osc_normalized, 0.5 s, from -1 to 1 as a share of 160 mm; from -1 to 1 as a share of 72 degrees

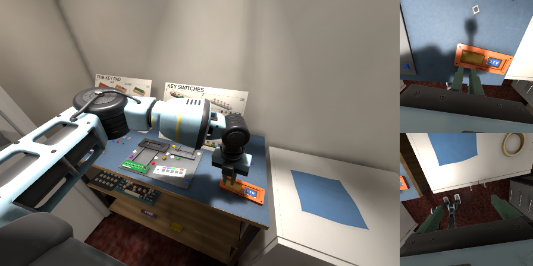R 415 -377 200, 0 0 -100, 0 -100 0, 110. L 487 18 61, -1 -7 -100, -12 -99 7, 15. Base. Camera 194 28 471, 76 25 -60, 32 -95 0

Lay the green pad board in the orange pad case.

[0.000, 0.000, 0.000, 0.000, 0.000, 0.000, -1.00, -0.054, 0.747, -0.003, 0.023, -0.007, 0.039, 0.73, 0.000, 0.000, 0.000]
